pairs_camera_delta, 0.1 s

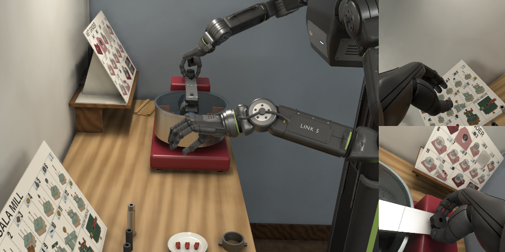R 5 -192 1786, -4 91 41, -91 -20 36, 30, tips 11 18 104, 21 61 105, 5 60 104, -9 34 48, -18 34 44. L -22 46 1111, -61 73 30, 79 55 27, 22, tips 12 -22 104, 18 -57 106, 3 -57 106, -11 -58 102, -23 -59 92. Base. Camera 795, 5 -91 -40

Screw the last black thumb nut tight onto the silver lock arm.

R: position x=+2 y=-1 z=+1 rotation rx=+1.1 ry=-31.1 rz=-13.6 grip=+5 thumb thumb_x=+1 thumb_y=-3 thumb_z=+0 index index_x=+0 index_y=+3 index_z=+0 middle middle_x=+0 middle_y=+4 middle_z=+1 ring ring_x=+0 ring_y=+0 ring_z=+3 little little_x=+0 little_y=+0 little_z=+1 | L: position x=+0 y=+0 z=+0 index index_x=+0 index_y=+0 index_z=+0 middle middle_x=+0 middle_y=+0 middle_z=+0 little little_x=-1 little_y=+0 little_z=+0 | base forward=+0 left=+0 turn_left=+0.0
